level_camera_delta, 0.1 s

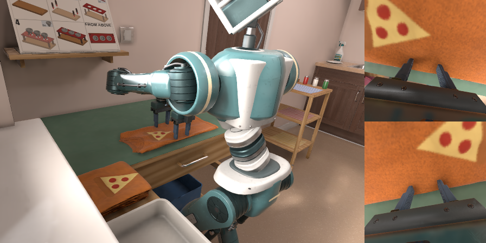R -72 495 1118, 0 100 0, -75 0 -66, 60. L 30 497 1005, -2 100 0, 76 1 65, 60. Base. Camera 516, 3 39 92, 100 -7 0

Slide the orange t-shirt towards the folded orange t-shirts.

R500504500 L500503500 B500500500
